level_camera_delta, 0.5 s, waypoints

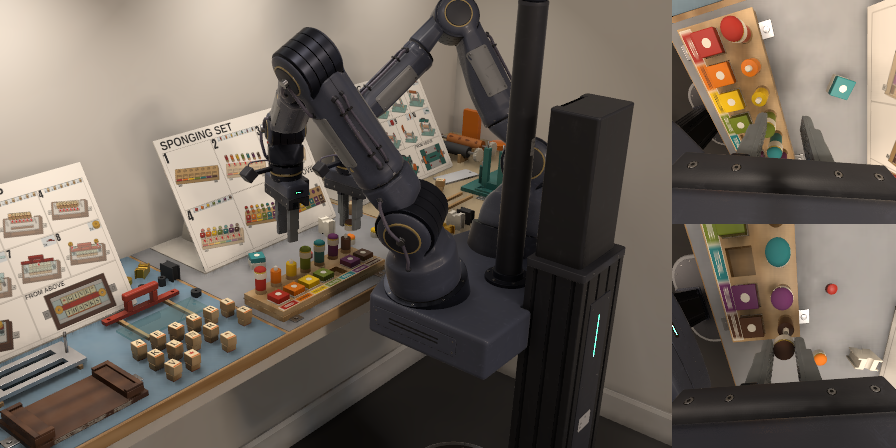R 37 748 1736, 1 100 0, -74 1 67, 24. L -95 729 1639, 0 100 0, -50 0 87, 39. Base. Camera 840, 0 40 92, 100 -1 0

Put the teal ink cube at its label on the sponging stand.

R490500494500499500476 L434520562501523501500 B500500500
